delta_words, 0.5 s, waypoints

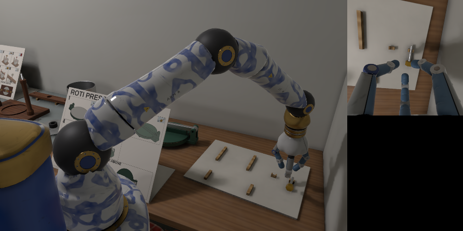R 378 557 744, 11 98 14, 61 4 -79, 30, tips 0 -23 146, 20 12 146, -20 11 146. Base. Camera 640, 1 44 90, 100 -1 0

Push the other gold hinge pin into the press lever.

R right 14 down 27 near 11 tipnear 5 cw 8 tipleft 6 close 1t500500500i500500501m500500500 B500500500
